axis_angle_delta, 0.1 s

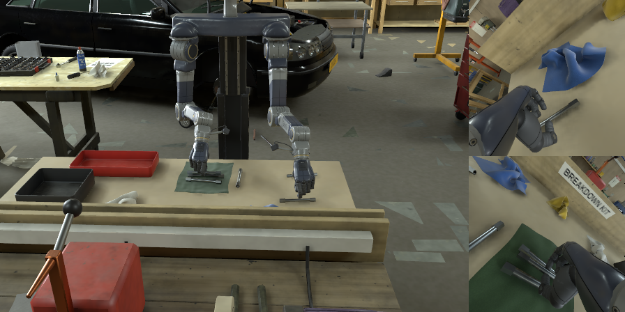R 453 -94 846, 0 0 -100, 100 -7 0, 3, tips 18 33 107, 18 58 108, 6 45 63, -10 43 56, -22 42 51. L 613 292 847, 0 0 -100, -99 -10 0, 13, tips 18 -27 106, 17 -67 107, 6 -43 75, -10 -40 66, -22 -39 59. Base. Camera 2168 138 1744, -90 -5 -43, -5 100 -1

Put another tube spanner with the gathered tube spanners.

right position: 0.0 -0.1 0.0; gripper: 0.0; thumb: 0.0 0.6 -0.3; index: 0.1 -0.7 -0.4; middle: 0.0 -0.1 0.0; ring: 0.0 -0.1 0.0; little: 0.1 -0.1 0.1
left position: 0.0 -0.1 0.0; gripper: 1.3; thumb: 0.0 0.0 0.0; index: 0.0 0.0 0.0; middle: 0.0 0.0 0.0; ring: 0.0 0.0 0.0; little: 0.0 0.0 0.0
base: 0.0 0.0 0.0
